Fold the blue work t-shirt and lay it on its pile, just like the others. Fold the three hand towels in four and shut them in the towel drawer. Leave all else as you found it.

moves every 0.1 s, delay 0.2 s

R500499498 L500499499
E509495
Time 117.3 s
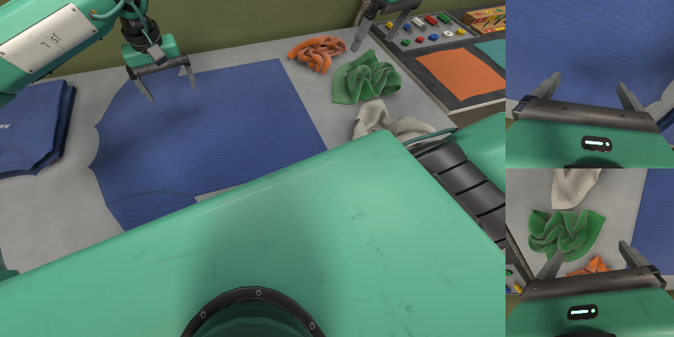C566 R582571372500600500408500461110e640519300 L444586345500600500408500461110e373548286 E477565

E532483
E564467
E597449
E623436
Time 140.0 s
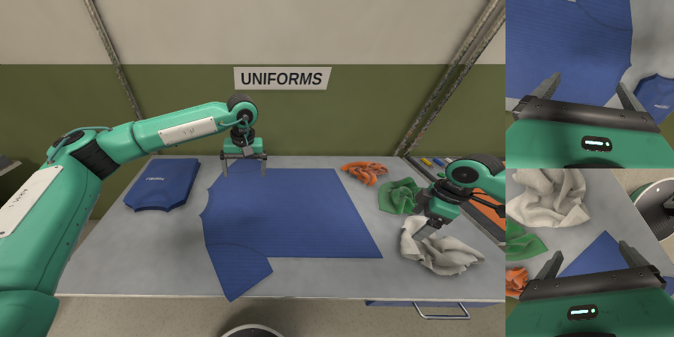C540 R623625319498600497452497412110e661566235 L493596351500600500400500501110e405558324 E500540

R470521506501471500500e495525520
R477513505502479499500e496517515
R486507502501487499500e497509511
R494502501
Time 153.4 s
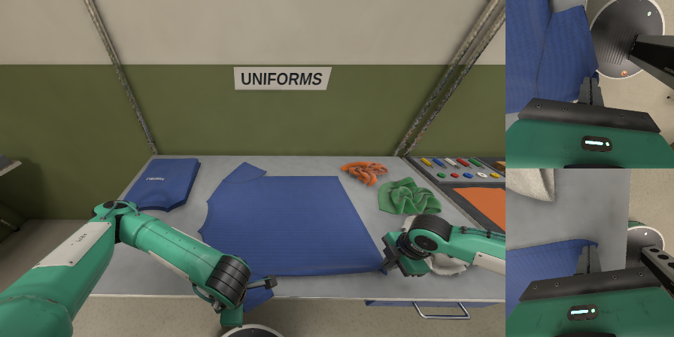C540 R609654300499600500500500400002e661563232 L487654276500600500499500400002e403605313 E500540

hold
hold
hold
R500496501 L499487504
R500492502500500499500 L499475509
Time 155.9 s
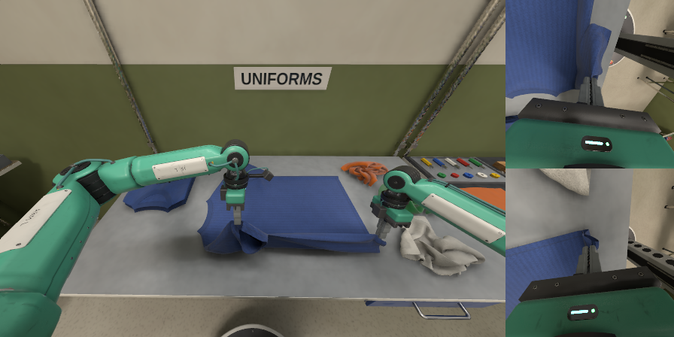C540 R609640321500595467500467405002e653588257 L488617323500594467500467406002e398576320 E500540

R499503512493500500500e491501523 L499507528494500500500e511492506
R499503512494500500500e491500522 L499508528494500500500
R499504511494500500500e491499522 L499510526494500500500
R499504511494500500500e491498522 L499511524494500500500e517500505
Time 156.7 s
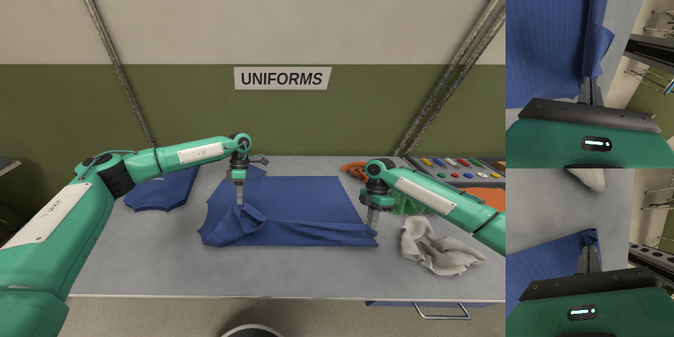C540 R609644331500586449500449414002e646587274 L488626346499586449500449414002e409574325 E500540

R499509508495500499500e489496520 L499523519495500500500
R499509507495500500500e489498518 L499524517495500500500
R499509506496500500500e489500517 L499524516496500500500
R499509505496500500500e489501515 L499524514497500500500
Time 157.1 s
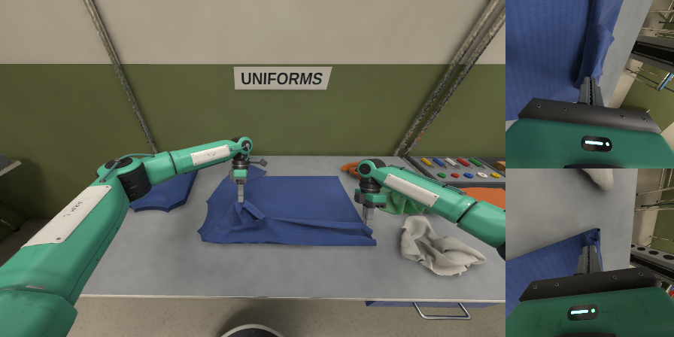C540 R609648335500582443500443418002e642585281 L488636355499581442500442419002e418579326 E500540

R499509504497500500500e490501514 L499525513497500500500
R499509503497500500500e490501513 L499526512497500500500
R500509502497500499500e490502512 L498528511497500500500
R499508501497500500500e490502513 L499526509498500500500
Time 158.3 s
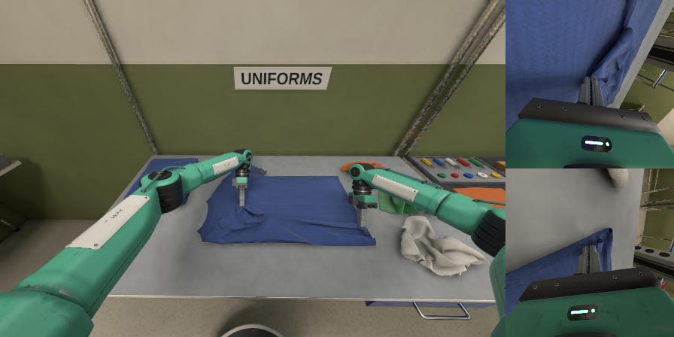C540 R609655338500577436500436423002e637585289 L488655365500577436500436423002e436588325 E500540

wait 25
R499499499500500499524 L499499499500500500524
R499498500 L500498499
R499496501500500500528e497495505 L500496501501500500520
R499491507504500500500 L499491506504500500500
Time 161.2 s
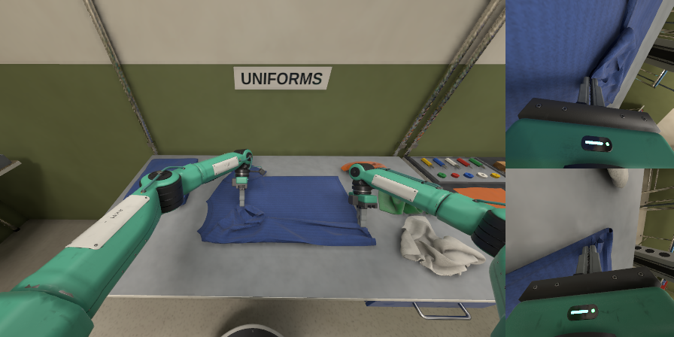C540 R609655338500577436499436423016e637585289 L488655365500577436500436423024e437588325 E500540

R500487514508500500505 L499487513508500500504
R499478519511500500500 L499479518512500499500
R499473522513500500500 L499474519513500499500
R499473521515500500500 L499475518515501500500
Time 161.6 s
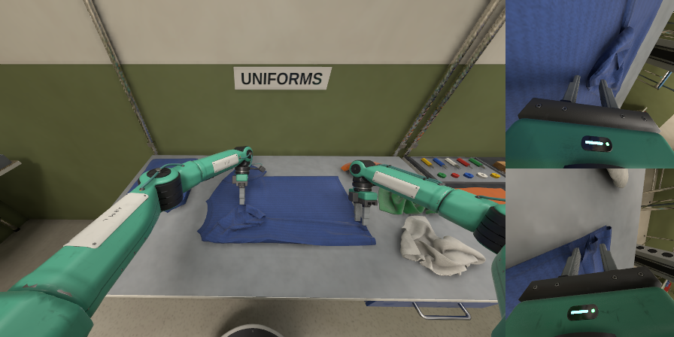C540 R609651343500581442499442419038e638581289 L488650369499582442500442418038e434583326 E500540

R500476519517500500500 L499478516517500500500
R499479518517500500500 L500480513517500500500
R499480517517500500500 L499480512517500499500
R499481517518500500500 L499482511517500499500
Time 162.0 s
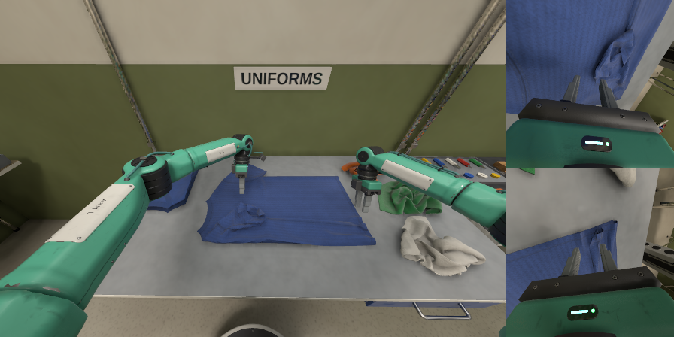C540 R609641352500593462499462407038e642576285 L488640377500593463500463407038e426575327 E500540

R500481516518500499500 L499482510518500500500
R500482515517500499500e508492489 L499483508518500500500
R499484514516500500500e507493490 L499485506516500500500
R499490508510500500500e504496494 L499491504510500500500
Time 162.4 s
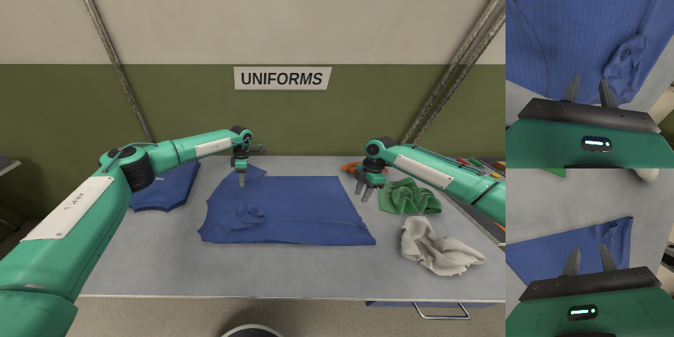C540 R609633360501599487500487401038e646573280 L488633382500599488499488401038e417568327 E500540

hold
hold
R499499499500500500500 L499499499
hold
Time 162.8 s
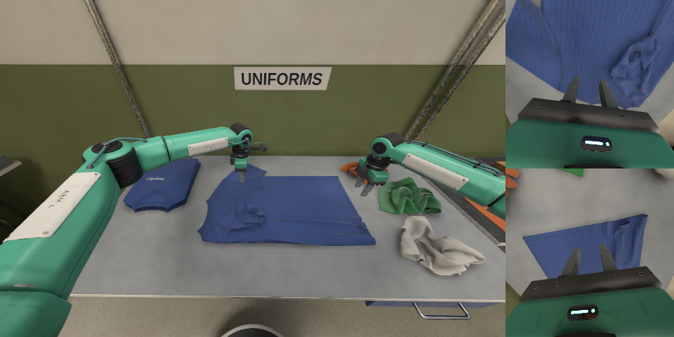C540 R609630363501600499500499400038e647571278 L488630384500600500499500400038e415566327 E500540

hold
L498498498
hold
hold
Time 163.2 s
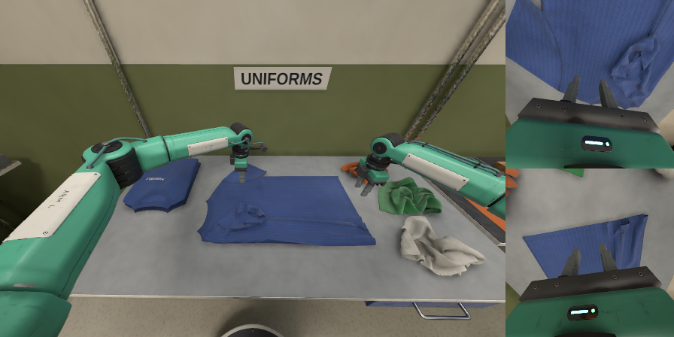C540 R609630363501600499500499400038e647571278 L488630383500600500499500400038e414566327 E500540

R499499498 L499498499
hold
hold
L501502480
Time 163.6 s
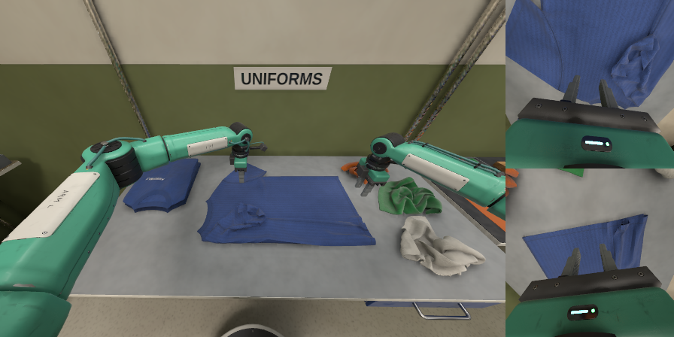C540 R609630363501600499500499400038e647571278 L488630383500600500499500400038e414565326 E500540

L502505463500500499497
L502508456
L502511458
L503515461
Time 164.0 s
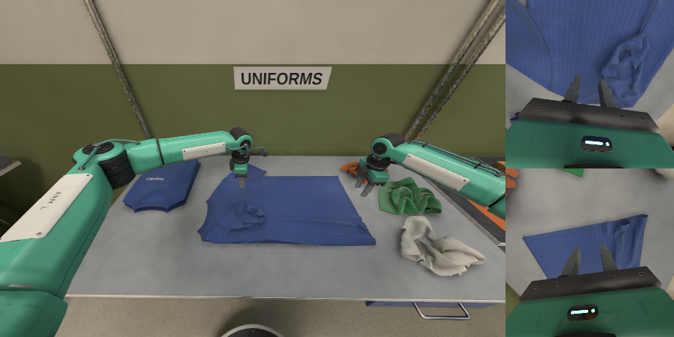C540 R609630363501600499500499400038e647571278 L489632371500600500499500400035e408566325 E500540

L504517464500500500497
L503518466
L503519468
L503523468499500500500
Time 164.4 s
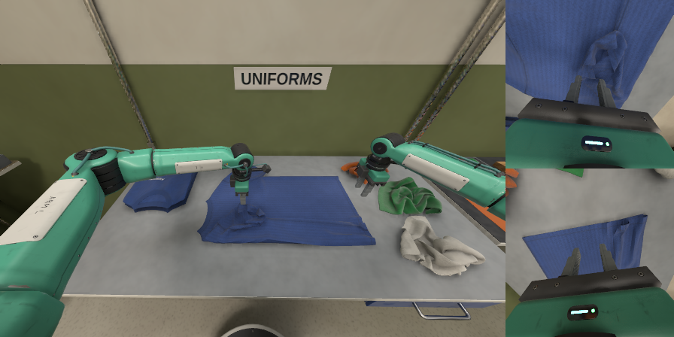C540 R609630363501600499500499400038e647571278 L490639356500600501500501400032e404570323 E500540

L503527470
L502532480e503515499
L501533490
L500521496
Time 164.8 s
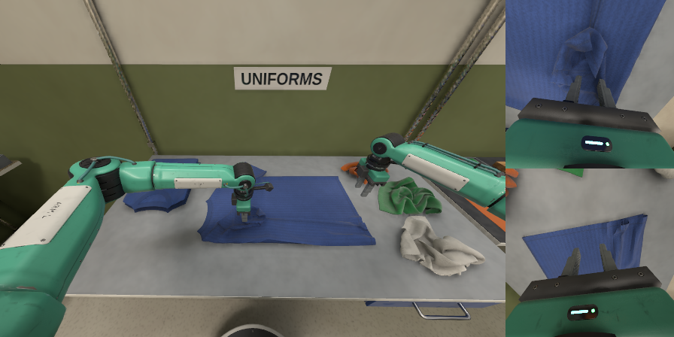C540 R609630363501600499500499400038e647571278 L492651345500600500500500400032e404576323 E500540

hold
hold
hold
hold
hold
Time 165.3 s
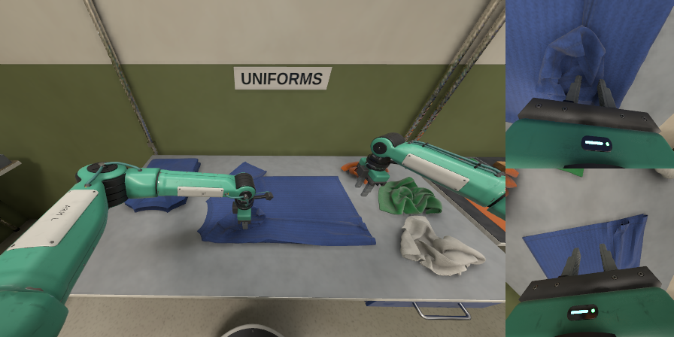C540 R609630363501600499500499400038e647571278 L492656344500600500500500400032e404579322 E500540

L500500501
hold
hold
hold
hold
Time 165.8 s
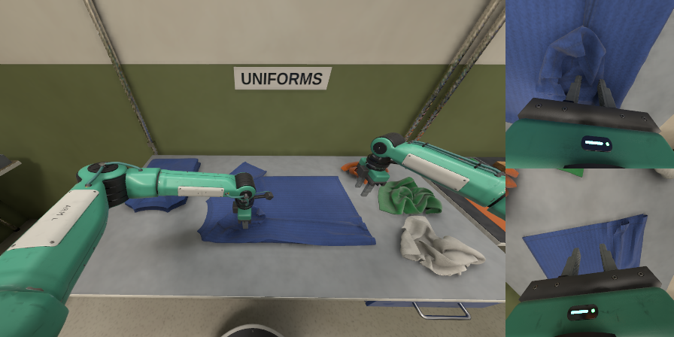C540 R609630363501600499500499400038e647571278 L492657344500600500500500400032e405579322 E500540

hold
L499500499
hold
L499501499
hold
L499501499
L499501499500500500493
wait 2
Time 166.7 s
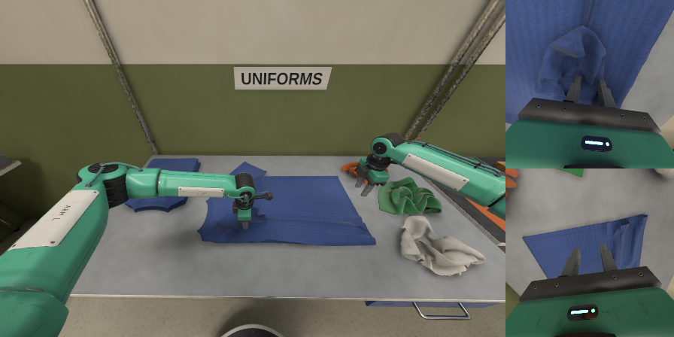C540 R609630363501600499500499400038e647571278 L492657344500600500500500400032e405579322 E500540

hold
L500501499500500500495
hold
L499500499500500500494
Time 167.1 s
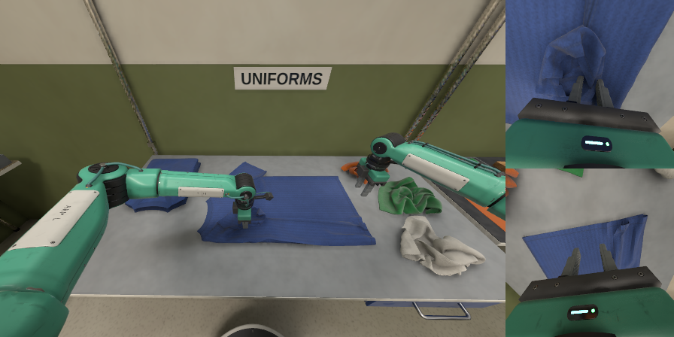C540 R609630363501600499500499400038e647571278 L492657344500600499500499400021e405579322 E500540

hold
L499501499501500500495
hold
L499500499500500500496
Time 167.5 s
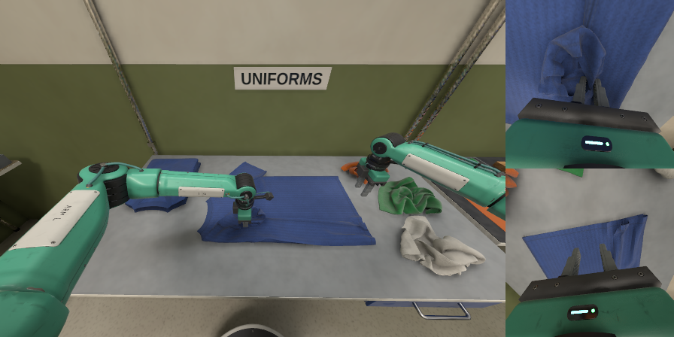C540 R609630363501600499500499400038e647571278 L492657344500600500500500400011e405579323 E500540

hold
L499501499500500500495
hold
hold
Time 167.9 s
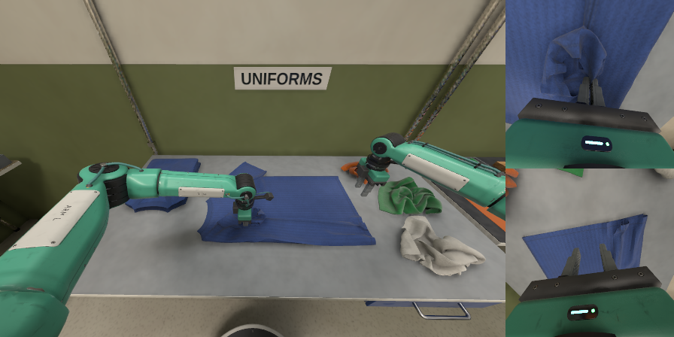C540 R609630363501600499500499400038e647571278 L492657344500600500499500400003e405579323 E500540

hold
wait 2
L499491500
L498481501
L499479503
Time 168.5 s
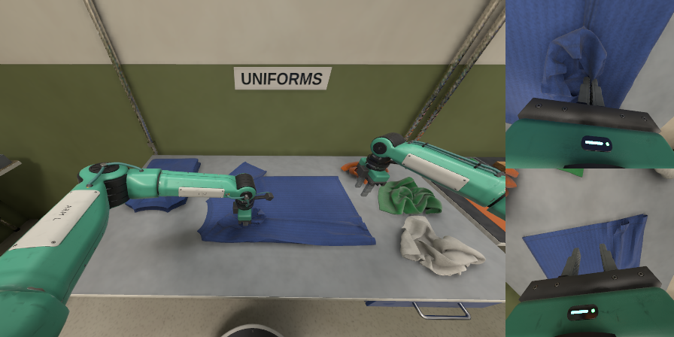C540 R609630363501600499500499400038e647571278 L492656344500600500499500400003e405578323 E500540

L499483505
L500487509
L501488516
L503491522
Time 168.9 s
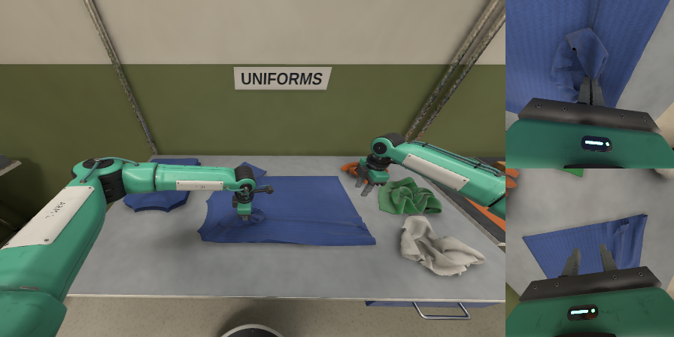C540 R609630363501600499500499400038e647571278 L492649347500600500499500400003e404575323 E500540

L503494524
L501497515
L500498505
hold
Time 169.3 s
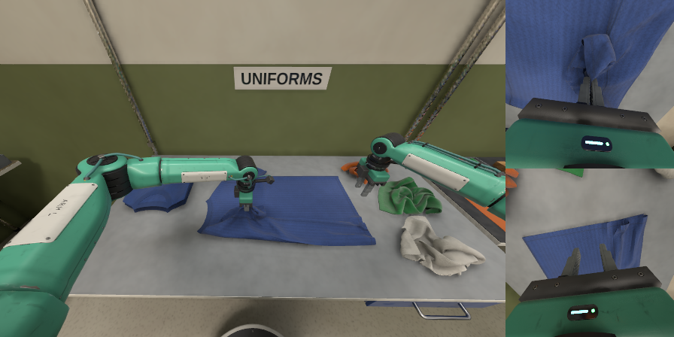C540 R609630363501600499500499400038e647571278 L493646356499600499499499400003e408573324 E500540

hold
hold
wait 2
L499500487
L499501475
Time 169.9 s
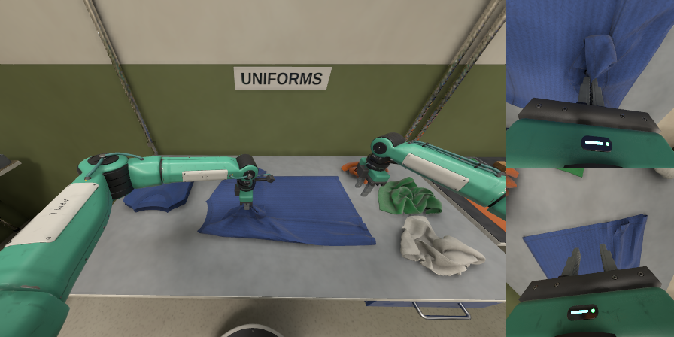C540 R609630363501600499500499400038e647571278 L494646356500600500499500400003e408573324 E500540

L499503471
L499505474
L500512476
L501517479500500499516
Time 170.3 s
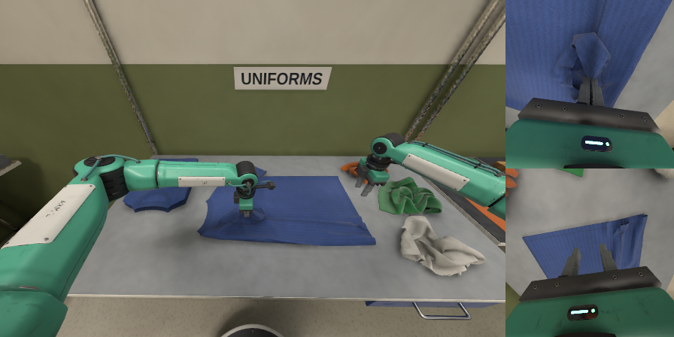C540 R609630363501600499500499400038e647571278 L493648346500600500499500400003e405575323 E500540

L501514486
L499506493500500500522
L499496498
L500489500
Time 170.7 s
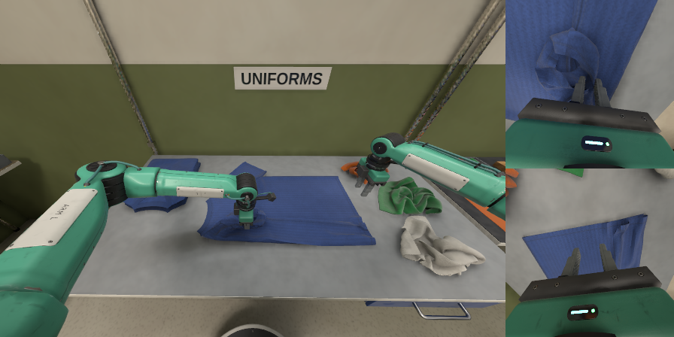C540 R609630363501600499500499400038e647571278 L494654340500600500500500400030e405578323 E500540

L502483503
L503478505
L504471507
L505468508
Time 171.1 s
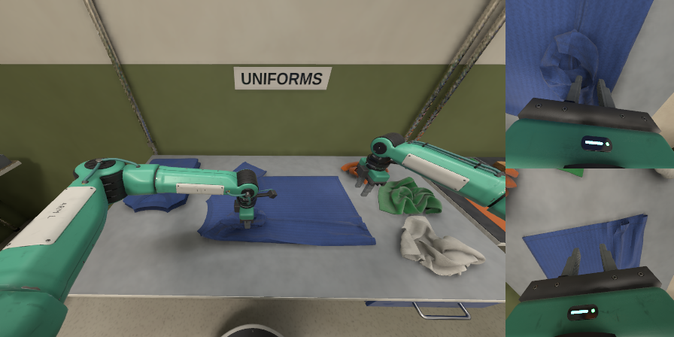C540 R609630363501600499500499400038e647571278 L495647341500600500499500400030e405575323 E500540

L503479505
hold
hold
hold
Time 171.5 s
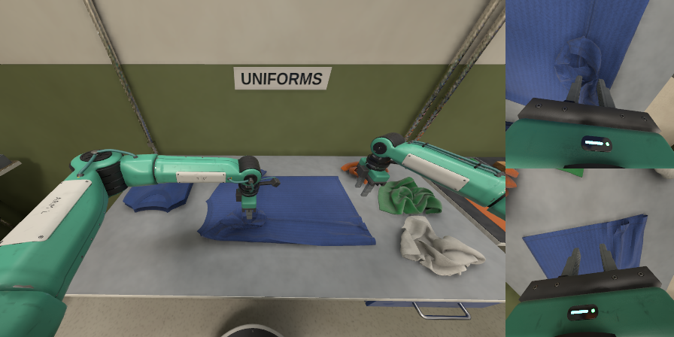C540 R609630363501600499500499400038e647571278 L496639343500600500499500400030e406570324 E500540

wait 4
L490502506
L481505513e488500496
L477506517e488499496
L478505517
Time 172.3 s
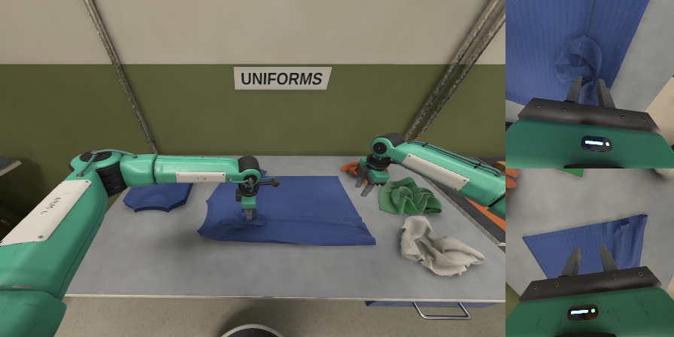C540 R609630363501600499500499400038e647571278 L494640345500600500499500400030e403570323 E500540

L478505517
L480505515
L487503509
L495501502
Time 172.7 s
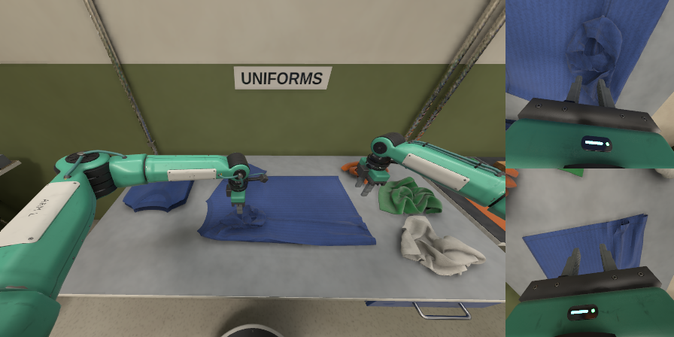C540 R609629363501600499500499400038e647571278 L485642353500600500499500400030e398570321 E500540

hold
hold
L501499498500507500500
L503499496500515500500
